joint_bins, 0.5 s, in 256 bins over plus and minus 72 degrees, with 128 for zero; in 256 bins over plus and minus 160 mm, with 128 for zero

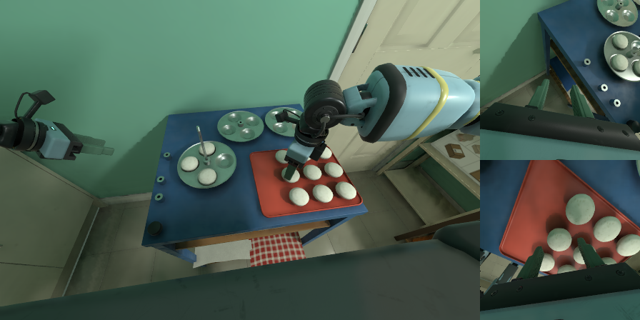R joints 129 47 -103 117 -89 82 -156, 454 -204 861, 0 0 -100, 72 -70 0, 66. L joints 120 74 -92 106 98 -52 -15, 561 337 909, 43 -42 -80, -70 -72 0, 42. Torso joints 356. Base. Camera 206 -10 1249, 60 -8 -79, -13 -99 0

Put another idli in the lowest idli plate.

123 127 123 126 121 122 129 153 127 128 128 128 128 129 128 98 130 128 128 128
